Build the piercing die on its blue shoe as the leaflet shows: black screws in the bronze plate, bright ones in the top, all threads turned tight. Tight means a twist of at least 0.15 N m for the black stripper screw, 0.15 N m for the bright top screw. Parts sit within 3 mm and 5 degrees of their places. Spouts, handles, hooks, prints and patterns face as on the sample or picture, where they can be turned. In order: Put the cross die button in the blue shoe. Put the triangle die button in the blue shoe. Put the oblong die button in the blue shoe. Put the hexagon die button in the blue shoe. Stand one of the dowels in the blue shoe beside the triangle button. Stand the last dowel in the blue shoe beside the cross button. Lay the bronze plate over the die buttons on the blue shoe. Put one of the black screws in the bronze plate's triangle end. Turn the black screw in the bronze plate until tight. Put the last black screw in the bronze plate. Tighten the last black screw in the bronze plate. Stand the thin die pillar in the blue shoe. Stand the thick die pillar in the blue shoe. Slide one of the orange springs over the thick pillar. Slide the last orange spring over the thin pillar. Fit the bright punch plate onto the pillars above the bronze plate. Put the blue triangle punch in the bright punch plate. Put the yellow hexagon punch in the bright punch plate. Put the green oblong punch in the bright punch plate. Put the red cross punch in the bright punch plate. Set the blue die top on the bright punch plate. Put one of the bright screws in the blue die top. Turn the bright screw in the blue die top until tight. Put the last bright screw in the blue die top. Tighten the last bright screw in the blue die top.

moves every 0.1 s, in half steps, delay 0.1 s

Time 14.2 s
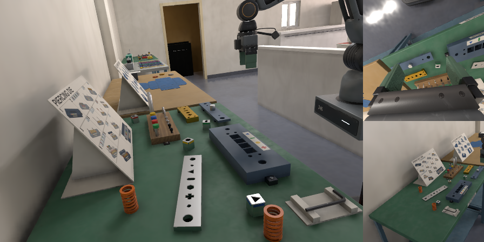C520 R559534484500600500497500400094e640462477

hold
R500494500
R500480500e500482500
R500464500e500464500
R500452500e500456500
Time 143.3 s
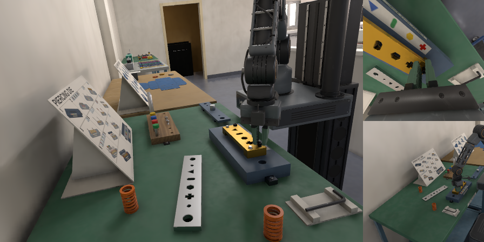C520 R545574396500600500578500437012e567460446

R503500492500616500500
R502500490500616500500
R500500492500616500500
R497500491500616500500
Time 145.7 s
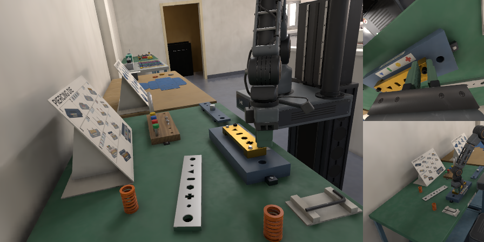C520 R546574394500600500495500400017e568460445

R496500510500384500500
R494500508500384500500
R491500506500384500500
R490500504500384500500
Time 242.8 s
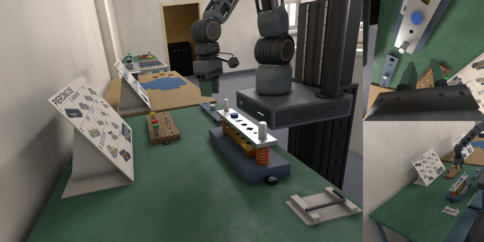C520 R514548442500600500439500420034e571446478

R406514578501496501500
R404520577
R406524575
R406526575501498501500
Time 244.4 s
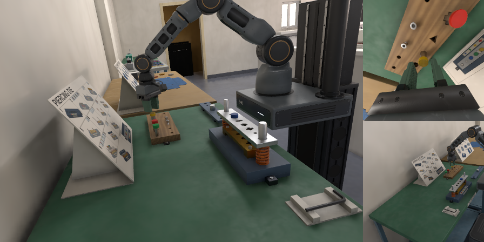C520 R457570488501600500443500418034e526472488

R501506499501498501500
R501514499
R501520499500496500500
R500524500
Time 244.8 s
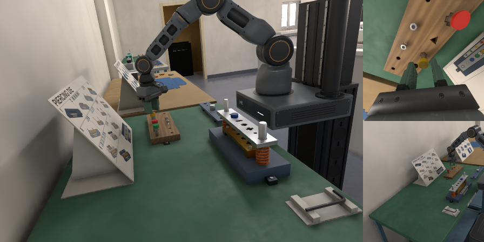C520 R458572488500600501444500417034e526472488

R500520500
R500514500
hold
hold
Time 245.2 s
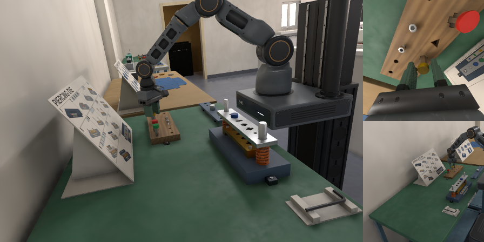C520 R458576488500600500445500417034e524474488

R500500500501500501466
hold
hold
hold
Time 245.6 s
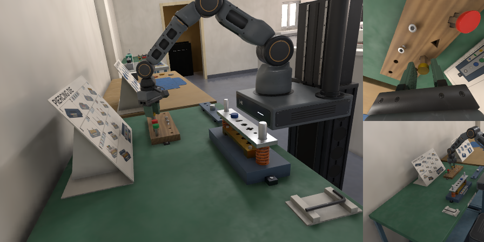C520 R458576488499600501445500417034e524474488

hold
hold
hold
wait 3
R500484500
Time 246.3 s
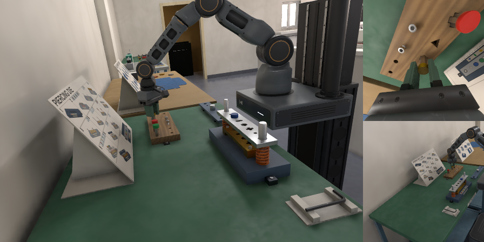C520 R457576488499600501445500417023e524474488

R501466499
R506448494
R514438486
R537436464499498499500
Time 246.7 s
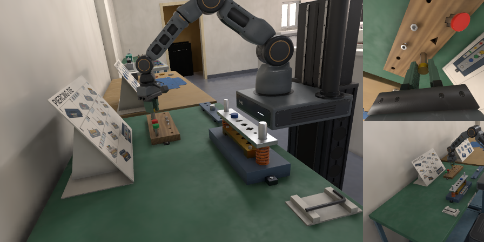C520 R458570488499600501445500417023e527471488

R561440440499494499500
R576448423500486500500
R581456417500480500500
R584466417501474499500
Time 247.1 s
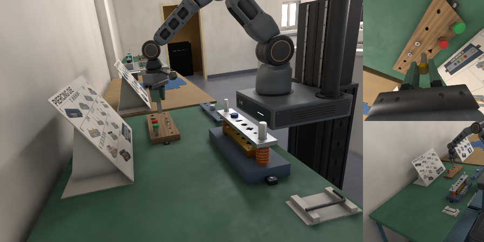C520 R470557476499600501449500414023e539460483

R586470416500468497500
R587474415499464499500
R586476416499464499500
R587478415500464500500
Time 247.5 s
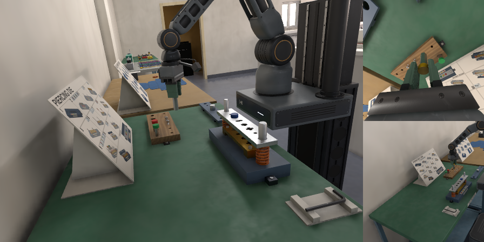C520 R488550458499600501470501405023e554452478

R587480412500464500500
R587482412500464497500
R586484413500466497500
R586486413499468499500
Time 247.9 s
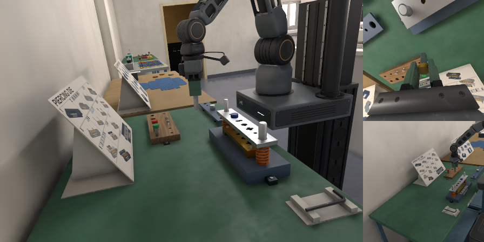C520 R507546439499600501496501400023e566448476

R587490415499470499500
R589494413499476499500
R583500416500484500500
R569514430
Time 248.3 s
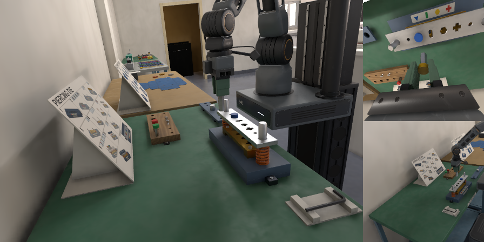C520 R525544421499600501517501401023e572447473

R551526447499498499500
R529530469
R511526489
R501516499
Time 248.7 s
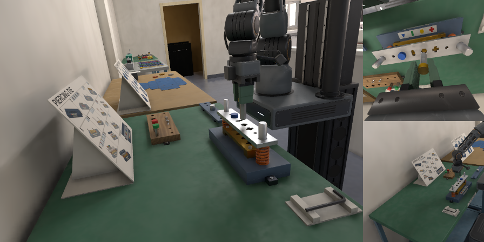C520 R537548410499600501520501402023e573448467

hold
hold
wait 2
R500500500
R500504500
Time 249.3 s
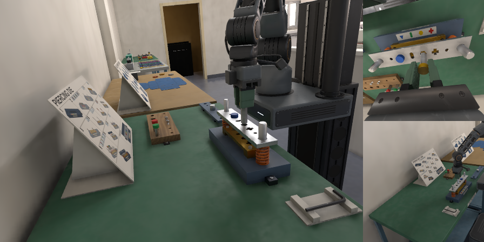C520 R537550409499600500520501402023e572449466

R500508500
R500510500
R500510500
R500510500
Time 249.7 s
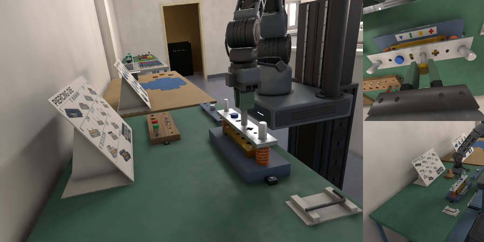C520 R537552409500600501520501402023e572449465

R500510500
R500508500
R500510500
R500510500
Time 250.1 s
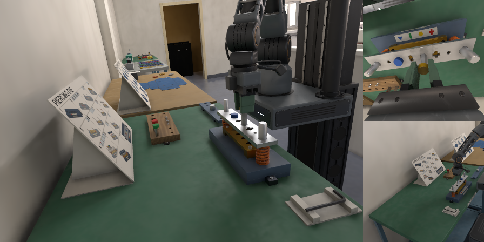C520 R537554409499600501520501402023e571450464

R500510500
R500510500
R500510500
R500510500
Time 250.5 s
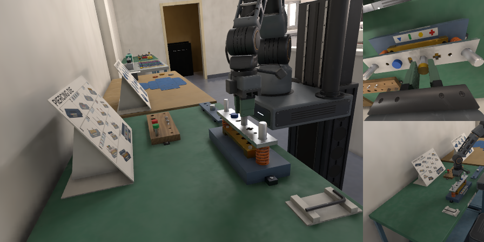C520 R537557409500600501520501402023e570450463

R500510500
R500510500
R500510500
R500510500
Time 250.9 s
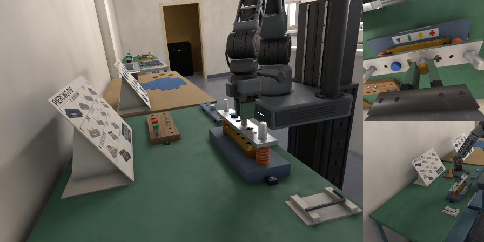C520 R537559409499600501520501402023e569451461

R500510500
R500508500
R500508500
R500510500
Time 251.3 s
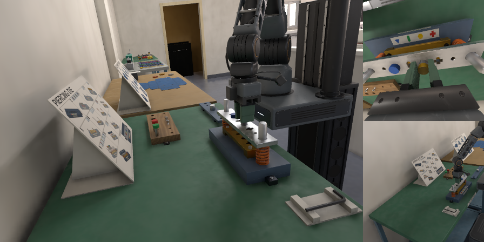C520 R537561409500600501520501402023e569452460

R500512500
R500510500
R500510500
R500508500
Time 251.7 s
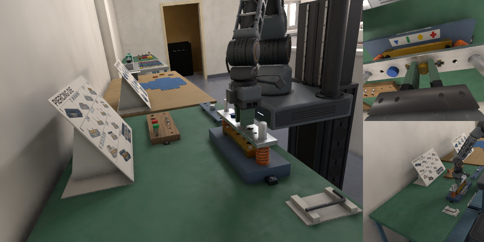C520 R537564409500600501520501402023e568452459

hold
hold
R500500500499502501510
R500500500499500501508
R500500500500500500500
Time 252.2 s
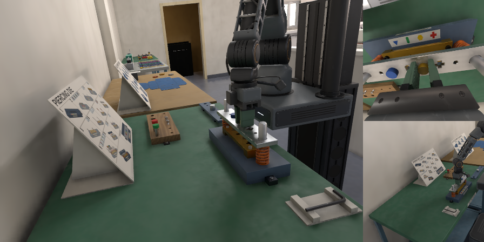C520 R537565409499600500520500402023e567453458

hold
R500492500
R500476500
R486462508500500500503
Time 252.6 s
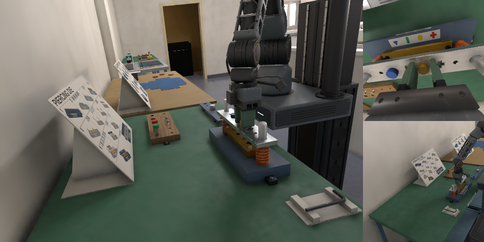C520 R537563409499600500520500402031e568452460

R464458521
R436466538500502500500
R409480553500504500500
R395492561500506500500
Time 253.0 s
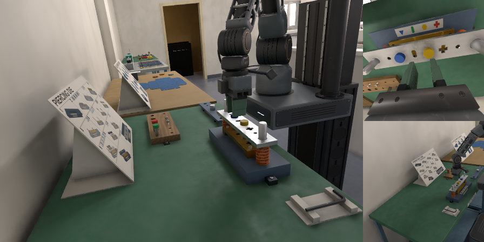C520 R530556414499600500519500402033e568450464

R389500564500508500500
R388506565501510501500
R388510565501510501500
R389512567501510501500
